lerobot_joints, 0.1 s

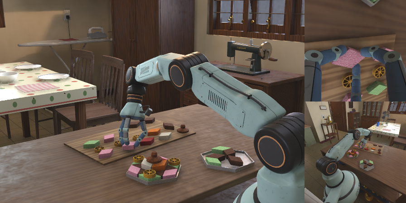R joints 111 69 44 29 89 -76, -186 -618 42, 39 12 -91, 70 -68 21, 35, tips 0 -27 147, 17 10 144, -24 16 146. Torso joints 154. Base. Camera 846 243 551, -78 -57 -25, -59 81 -1
{"j1.pos": 111.2, "j2.pos": 68.8, "j3.pos": 44.0, "j4.pos": 28.7, "j5.pos": 88.7, "j6.pos": -76.0, "grip.pos": 24, "thumb_x.pos": 0.0, "thumb_y.pos": -27.2, "thumb_z.pos": 146.6, "index_x.pos": 17.3, "index_y.pos": 9.7, "index_z.pos": 144.2, "middle_x.pos": -23.8, "middle_y.pos": 16.3, "middle_z.pos": 146.4, "t1.pos": 154.3, "forward.pos": 0.0, "left.pos": 0.0, "turn_left.pos": 0.0}

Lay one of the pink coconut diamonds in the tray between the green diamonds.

{"j1.pos": 113.1, "j2.pos": 63.2, "j3.pos": 53.1, "j4.pos": 27.3, "j5.pos": 87.0, "j6.pos": -81.5, "grip.pos": 14, "thumb_x.pos": 0.0, "thumb_y.pos": -20.9, "thumb_z.pos": 144.8, "index_x.pos": 16.7, "index_y.pos": 9.1, "index_z.pos": 144.0, "middle_x.pos": -18.0, "middle_y.pos": 9.5, "middle_z.pos": 143.8, "t1.pos": 154.4, "forward.pos": 0.0, "left.pos": 0.0, "turn_left.pos": 0.0}
